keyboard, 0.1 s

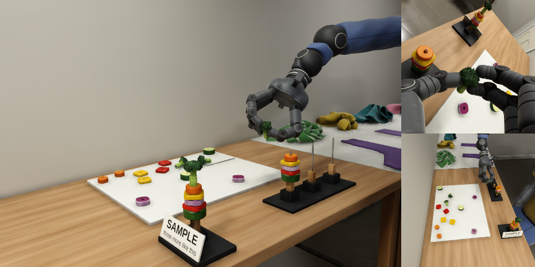R 146 190 861, -57 59 -58, -81 -50 29, 10, tips 0 -18 158, 15 21 160, -15 8 159. Camera 349, -1 21 98, 100 4 0

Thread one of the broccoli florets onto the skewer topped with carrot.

> d10 r9 s18 k6 e1 j3 x10
